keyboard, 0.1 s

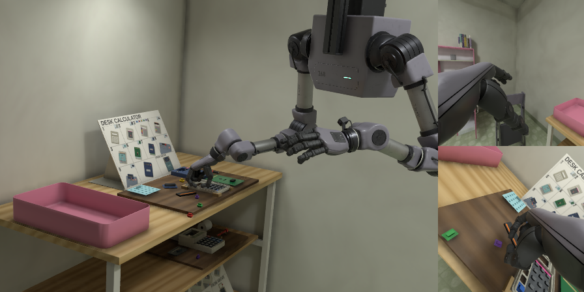R -36 600 1972, 0 100 0, -97 0 23, 4, tips 15 33 108, 22 60 110, 5 44 74, -11 40 66, -27 37 60. L 222 308 1393, -80 59 14, 50 52 69, 96, tips 15 12 123, 26 -105 124, 5 -106 125, -16 -106 122, -40 -102 103. Base. Camera 1433, 1 21 98, 100 -7 0

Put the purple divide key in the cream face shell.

R> a1 f5 s3
